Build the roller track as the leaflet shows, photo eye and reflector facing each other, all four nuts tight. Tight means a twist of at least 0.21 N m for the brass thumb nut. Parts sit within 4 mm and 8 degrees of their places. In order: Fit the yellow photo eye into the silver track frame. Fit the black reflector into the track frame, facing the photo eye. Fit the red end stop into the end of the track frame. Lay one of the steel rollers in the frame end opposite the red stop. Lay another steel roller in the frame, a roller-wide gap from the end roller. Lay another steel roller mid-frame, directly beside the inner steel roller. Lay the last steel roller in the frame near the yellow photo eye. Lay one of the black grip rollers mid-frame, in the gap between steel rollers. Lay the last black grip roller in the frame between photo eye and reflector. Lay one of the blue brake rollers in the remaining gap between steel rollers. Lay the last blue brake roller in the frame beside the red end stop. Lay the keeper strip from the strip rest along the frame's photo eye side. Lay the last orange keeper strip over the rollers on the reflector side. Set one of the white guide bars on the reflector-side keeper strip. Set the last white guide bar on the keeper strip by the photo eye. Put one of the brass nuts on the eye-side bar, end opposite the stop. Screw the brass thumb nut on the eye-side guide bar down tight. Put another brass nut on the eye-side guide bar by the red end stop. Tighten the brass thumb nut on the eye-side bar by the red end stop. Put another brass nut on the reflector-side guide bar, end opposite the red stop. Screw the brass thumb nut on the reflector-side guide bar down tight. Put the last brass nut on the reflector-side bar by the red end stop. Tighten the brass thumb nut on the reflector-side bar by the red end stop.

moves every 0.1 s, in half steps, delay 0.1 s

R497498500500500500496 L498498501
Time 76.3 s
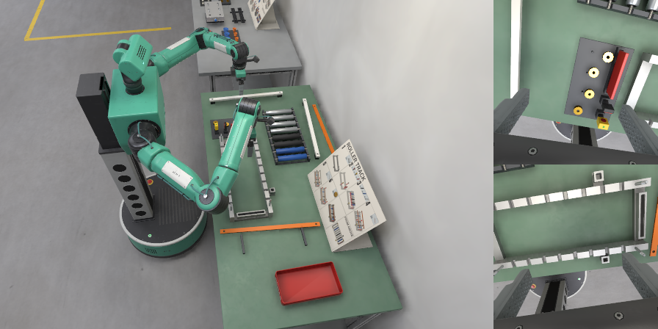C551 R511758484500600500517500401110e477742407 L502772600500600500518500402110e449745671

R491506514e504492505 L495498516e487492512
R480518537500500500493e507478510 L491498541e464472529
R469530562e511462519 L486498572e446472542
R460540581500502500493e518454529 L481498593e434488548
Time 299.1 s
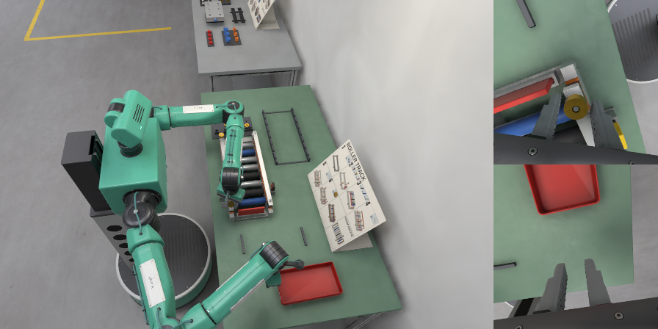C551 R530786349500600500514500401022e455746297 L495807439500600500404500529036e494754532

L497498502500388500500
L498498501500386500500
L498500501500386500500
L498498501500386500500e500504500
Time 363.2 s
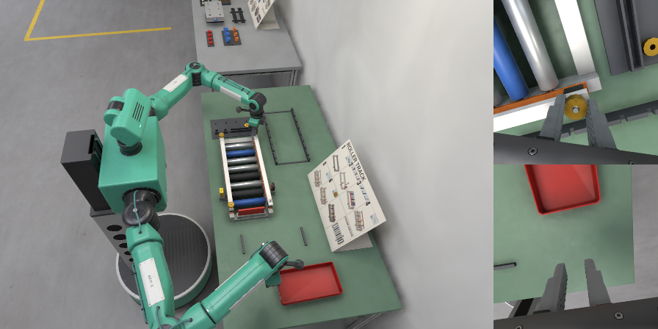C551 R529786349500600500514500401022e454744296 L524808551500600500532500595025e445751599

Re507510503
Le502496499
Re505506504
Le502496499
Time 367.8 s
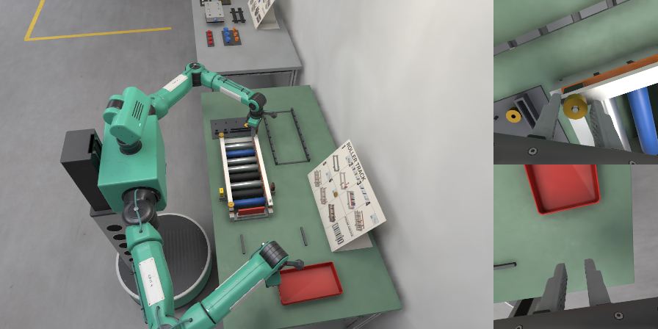C551 R529786349500600500514500401022e454744296 L524808551500600500471500404036e445752599

L498500501500392500500
L498498501500392500500e502504499
L498498501500392500500
L498498501500392500500
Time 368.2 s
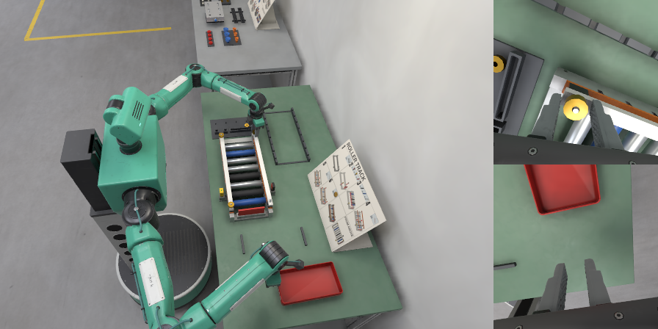C551 R529786349500600500514500401022e454744296 L524808551500600500555500416036e445754599

L497498500500392500500e502502499
L497498500500394500500
L498498501500394500500
L498500501500412500500e502504499
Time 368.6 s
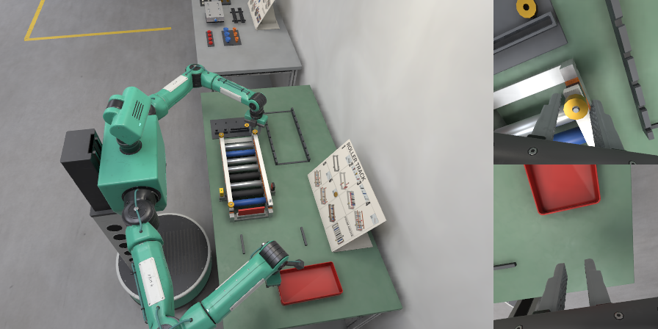C551 R529786349500600500514500401022e454744296 L524808551500600500595500468036e445754599

L498500501500452500500
hold
L497498500
L497498500500500500464
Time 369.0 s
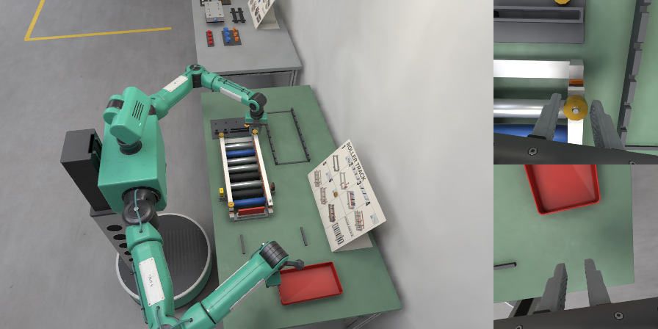C551 R529786349500600500514500401022e454744296 L524808551499600500600501499036e445754599

hold
hold
hold
L497498502500520500500
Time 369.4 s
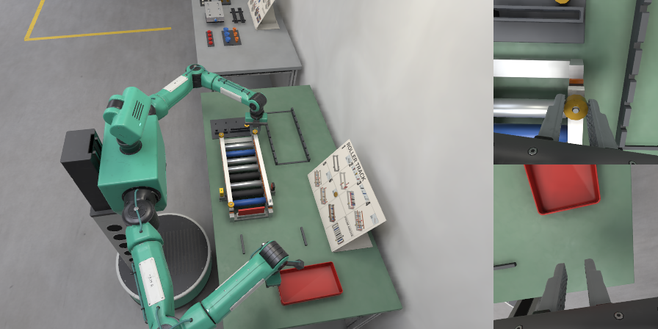C551 R529786349500600500514500401022e454744296 L524808551499600500600501499027e445754599

L497498502500560500500
L497498502500590500500e500498500
L497498502500602500500
L498498501500604500500
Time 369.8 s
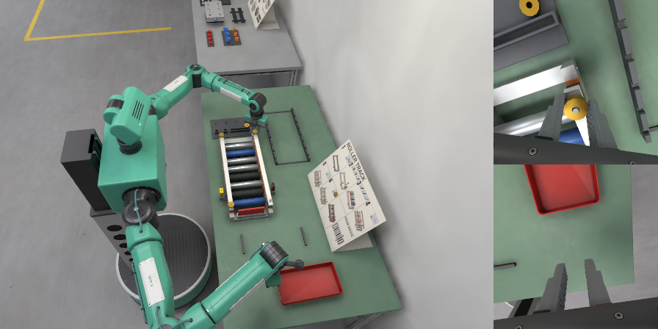C551 R529786349500600500514500401022e454744296 L524808551500600500585500447027e445754599

L498498501499606498500e504492499
Re507504503 L497498500499606498500
L497498500500606500500
L497498500500606500500
